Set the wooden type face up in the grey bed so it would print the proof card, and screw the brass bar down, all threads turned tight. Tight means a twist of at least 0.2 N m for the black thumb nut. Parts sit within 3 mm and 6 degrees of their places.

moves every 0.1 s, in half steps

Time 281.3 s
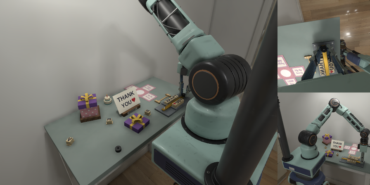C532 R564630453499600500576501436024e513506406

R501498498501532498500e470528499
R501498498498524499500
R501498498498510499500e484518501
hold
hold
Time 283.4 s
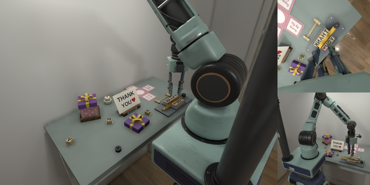C532 R543615431500600501598500520035e502488382

R427484424497392501500
R427488424497392501500
R427492426497392501500
R427496426498394499500
R427498424498394499500
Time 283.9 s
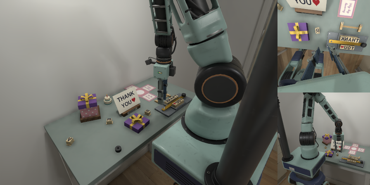C532 R525612412501600501543499590035e510473360

R427498424497394501500
R428500427497396501500
R427502426497394501500
R427502426497394501500
R427502426497396501500
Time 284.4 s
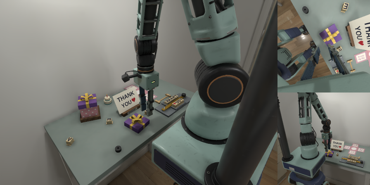C532 R503613389501600501438500578035e518467348

R427504424497394501500
R427508424497394501500
R427516426497394501500
R428526427497396501500
R434530434497408501500
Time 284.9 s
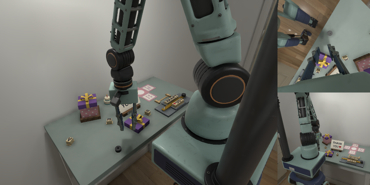C532 R485616370501600501400501498035e514468343

R445526443497422501500
R459522456496440503500
R473522472496460503500
R484522486497480501500
R494520495500492500500
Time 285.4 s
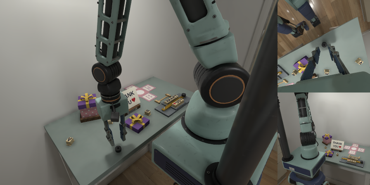C532 R475623360500600500414501450035e505472343

R500516500
R502512501
R500508500
R500504500
hold
hold
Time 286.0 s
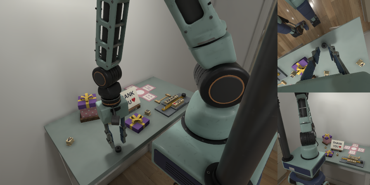C532 R475626360500600501414500450035e502474344

R498512499500518500500
R496526498500532500500
R497534501500522500500
R499534502
R500526500
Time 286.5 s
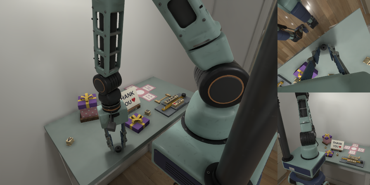C532 R475632360501600500407501463035e495479346

R500516500499500502465
hold
R500502500
hold
hold
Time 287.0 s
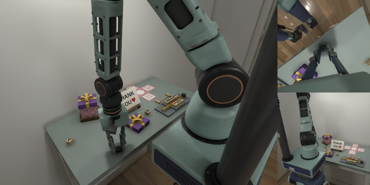C532 R475635360500600500407500463025e494480349

hold
R500500500
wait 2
R500474500
R500448500
R504436502501498498500
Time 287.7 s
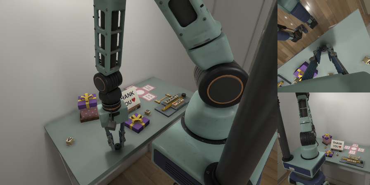C532 R475631360499600500407499463024e499476346

R507440508501488498500e557466467
R523452526500460500500e556472498
R541466544498430499500
R552470558498412499500
R556468564500404500500
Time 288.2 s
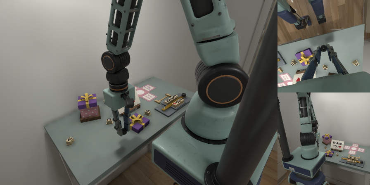C532 R481617367499600500428499431024e516468347

R558470565500400500500
R560478566501396498500
R560490566501396498500
R558496565500398500500
R560498566500398500500
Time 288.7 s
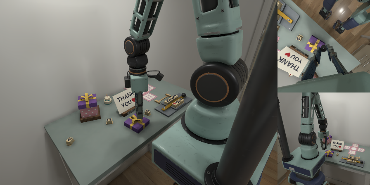C532 R497611385499600500514500401024e529465355

R560500566500396500500
R560502566500396500500
R558506565502398501500
R558512565502398501500
R560520566502398501500e520516551
